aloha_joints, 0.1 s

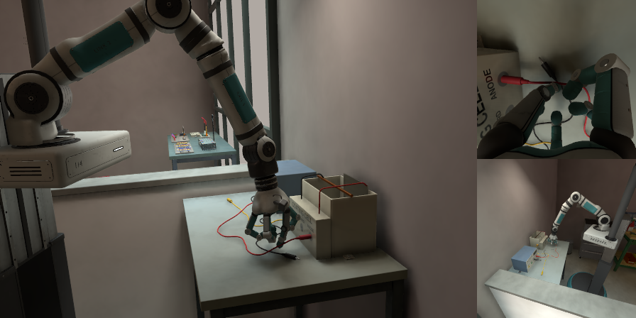R joints -21 52 103 -28 19 -103, 580 159 37, 18 -10 -98, -85 48 -20, 20, tips 0 0 146, 26 -8 108, 16 22 108, -16 22 108, -26 -8 108. Torso joints 843. Base. Camera 649 -776 464, -17 96 -20, 99 16 -5
[-0.367, 0.910, 1.801, -0.494, 0.329, -1.803, 0.13, 0.000, 0.000, 0.146, 0.026, -0.008, 0.108, 0.016, 0.022, 0.108, -0.016, 0.022, 0.108, -0.026, -0.008, 0.108, 0.843, 0.000, 0.000, 0.000]

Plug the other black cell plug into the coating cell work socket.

[-0.383, 0.901, 1.826, -0.521, 0.318, -1.759, 0.13, 0.000, 0.000, 0.146, 0.026, -0.009, 0.108, 0.016, 0.022, 0.108, -0.016, 0.022, 0.108, -0.026, -0.008, 0.108, 0.843, 0.000, 0.000, 0.000]
